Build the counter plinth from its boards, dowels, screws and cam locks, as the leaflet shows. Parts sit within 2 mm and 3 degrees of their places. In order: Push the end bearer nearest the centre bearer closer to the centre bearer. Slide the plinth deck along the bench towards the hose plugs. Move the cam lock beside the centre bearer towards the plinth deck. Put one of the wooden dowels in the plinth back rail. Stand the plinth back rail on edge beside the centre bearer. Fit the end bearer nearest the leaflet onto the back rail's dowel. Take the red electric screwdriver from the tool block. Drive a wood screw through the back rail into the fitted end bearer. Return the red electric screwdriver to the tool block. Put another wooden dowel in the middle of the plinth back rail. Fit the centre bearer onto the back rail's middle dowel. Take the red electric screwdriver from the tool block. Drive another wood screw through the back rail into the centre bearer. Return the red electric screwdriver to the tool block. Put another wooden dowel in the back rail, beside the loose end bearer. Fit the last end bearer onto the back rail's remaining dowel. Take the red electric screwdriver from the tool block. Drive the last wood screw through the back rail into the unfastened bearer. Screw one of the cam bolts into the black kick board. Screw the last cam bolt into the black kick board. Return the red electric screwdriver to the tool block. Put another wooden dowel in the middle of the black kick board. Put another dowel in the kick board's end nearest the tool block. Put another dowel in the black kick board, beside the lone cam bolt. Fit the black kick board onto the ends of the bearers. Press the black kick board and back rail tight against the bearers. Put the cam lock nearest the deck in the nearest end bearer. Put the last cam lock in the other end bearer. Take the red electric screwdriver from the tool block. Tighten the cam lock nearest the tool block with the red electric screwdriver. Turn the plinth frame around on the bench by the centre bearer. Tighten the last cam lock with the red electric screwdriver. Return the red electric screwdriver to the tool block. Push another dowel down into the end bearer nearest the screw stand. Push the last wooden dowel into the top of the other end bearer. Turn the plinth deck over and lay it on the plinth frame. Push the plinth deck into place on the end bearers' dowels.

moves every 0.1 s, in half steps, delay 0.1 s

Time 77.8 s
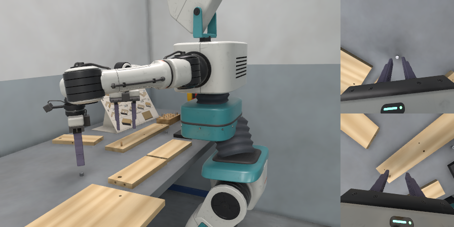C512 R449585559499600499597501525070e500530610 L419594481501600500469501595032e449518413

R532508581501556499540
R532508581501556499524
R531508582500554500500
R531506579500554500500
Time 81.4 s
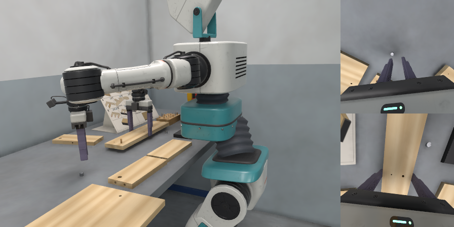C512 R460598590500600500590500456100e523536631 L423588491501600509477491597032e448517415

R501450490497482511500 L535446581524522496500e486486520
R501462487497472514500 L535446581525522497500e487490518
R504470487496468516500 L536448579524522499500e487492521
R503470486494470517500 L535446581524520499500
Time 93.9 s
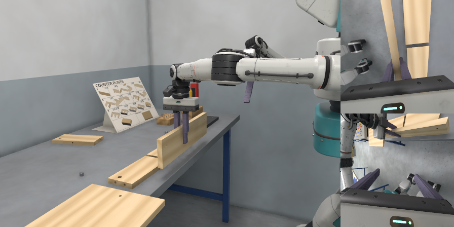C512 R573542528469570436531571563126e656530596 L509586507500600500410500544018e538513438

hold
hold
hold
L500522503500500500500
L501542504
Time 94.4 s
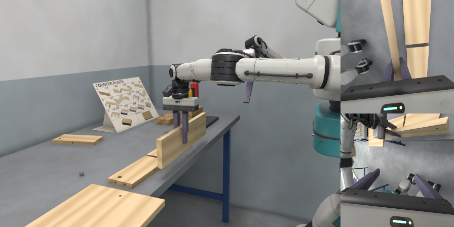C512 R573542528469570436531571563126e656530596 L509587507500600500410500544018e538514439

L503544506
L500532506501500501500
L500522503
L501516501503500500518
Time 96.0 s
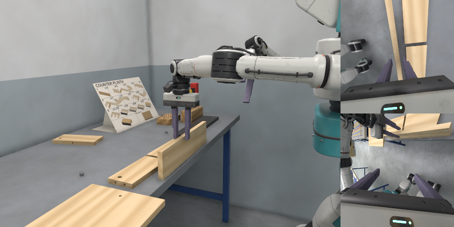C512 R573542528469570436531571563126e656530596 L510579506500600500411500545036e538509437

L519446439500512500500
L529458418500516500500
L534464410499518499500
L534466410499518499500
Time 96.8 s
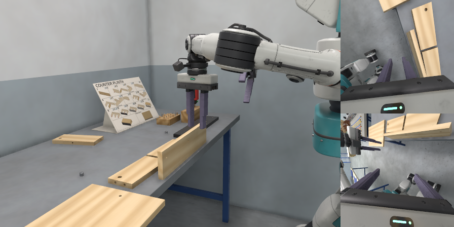C512 R573542528469570436531571563126e656530596 L522562473499600501424499565036e536501402

L533466408497520497500
L533466408499518499500
L531466410499518499500
L533466408497518497500
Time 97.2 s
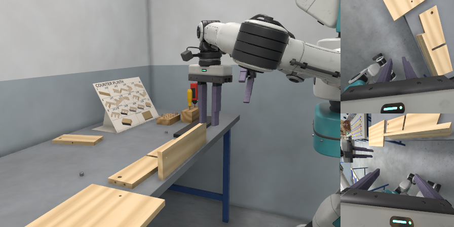C512 R573542528469570436531571563126e656530596 L529554453499600500434499575036e541499382

L533468408497518497500
L530470417499518499500
L519480448
hold
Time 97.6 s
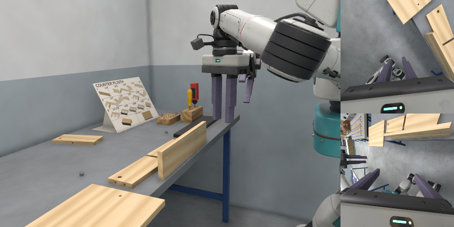C512 R573542528469570436531571563126e656530596 L536547435499600500444499583036e550502365

L500500500
hold
B500500499
B500500491
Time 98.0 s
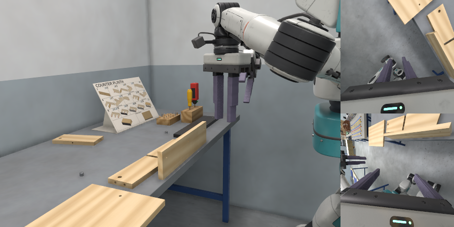C512 R573542528469570436531571563126e656530596 L536547434500600500444500583036e551502364

B500500476
L500500503500502500500 B500500460
R503500503 B500500447
B500500437
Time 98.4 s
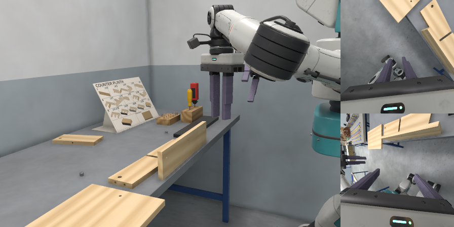C512 R581542536462570440538571559126e671530594 L534547447500600500454500589036e541502376

B500500433
B500500434
R500500500 L500500500 B500500440
B500500449
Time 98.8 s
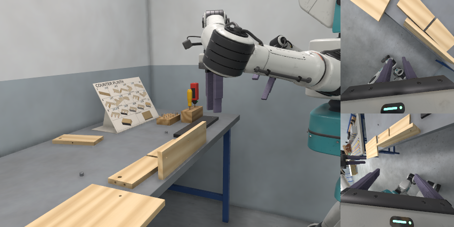C512 R596542547452570448548571552126e692530589 L534547468500600500471500596036e529502393

B500500463
R499500499 B500500479
L500500497 B502500494
R496500499 L499500496 B508500501
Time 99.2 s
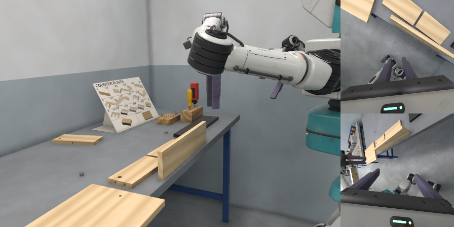C512 R605542551447570452553571547126e707530583 L535547479500600499480500598036e522502408

B518500501
B528500500
L499502504 B536500500
B544500500
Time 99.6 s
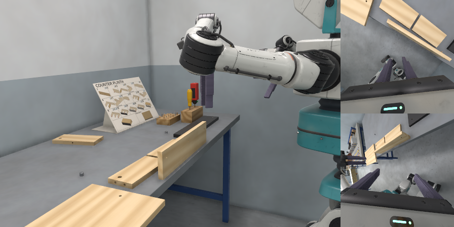C512 R598542558447570452552571547126e701530588 L529547485500600500480500598036e518502413

B551500500
B557500500
B562500500
B565500500
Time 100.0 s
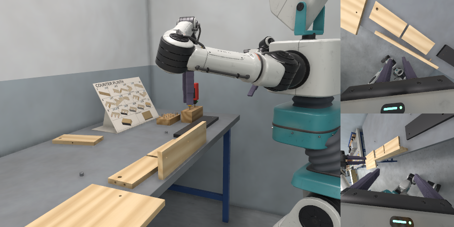C512 R582542575447570452553571547126e687530605 L513547502500600500480500598036e503502429

B567500500
B567500500
B566500500
B564500500
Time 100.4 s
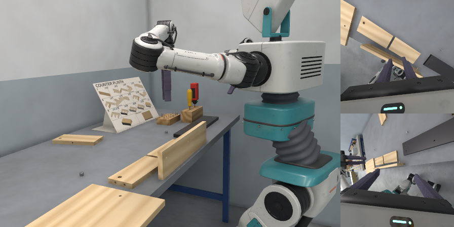C512 R560542600448570452553571547126e662530632 L491547527500600500480500598036e478502457

B560500500
B555500500
B549500500
B542500500
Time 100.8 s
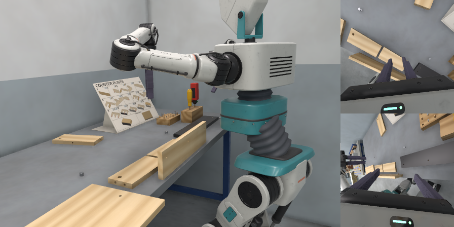C512 R545542617448570452553571547126e649530647 L476547544500600500480500598036e465502471

B534500500
B525500500
B515500500
B505500501
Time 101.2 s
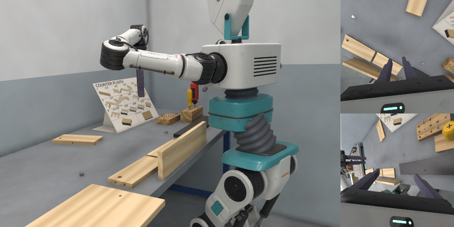C512 R535542628448570452553571547126e638530659 L466547555500600499480500598036e454502484

B500500507
B499500518
R500500500 B500500531
L499500499 B501500543
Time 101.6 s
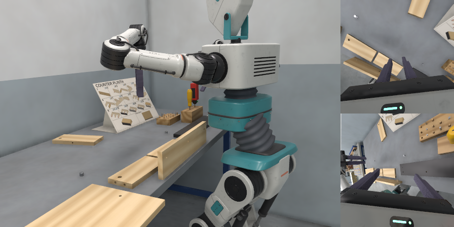C512 R532542625449570450551571549126e635530661 L466547550500600500476500597036e455502481

R499500499 B501500554
L500500497500498500500 B500500562
R499500499 B500500568
B500500572
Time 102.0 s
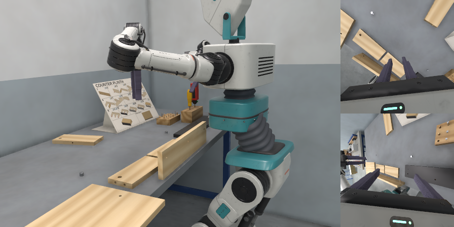C512 R518542616459570442542571557126e614530668 L465547530500600500459500591036e466502461

B500500575
B500500574
B500500571
B500500565
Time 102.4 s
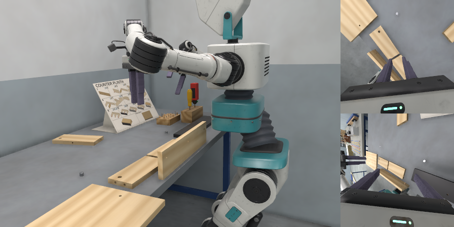C512 R501542599473570434528571565126e583530672 L470547504500600500440500580036e486502437

B500500558
B500500549
B500500538
L499500501 B500500526
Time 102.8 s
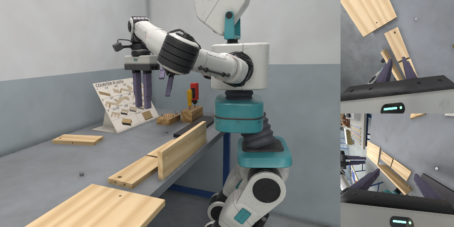C512 R492542585484570431516571569126e559530670 L477547486500600500427500568036e505502422

R501500501 B500500513
R501500504 L500500503
R500500503 L500500503
hold
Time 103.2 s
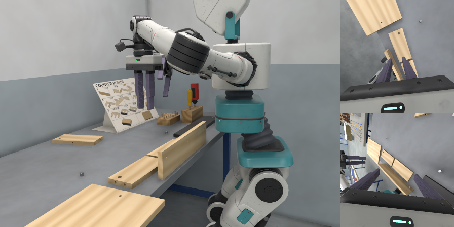C512 R490542582487570430514571569126e552530669 L478547482500600500425500566036e511502418

hold
R493504499501500501500
R459520498511504506500
R421538497521508513500
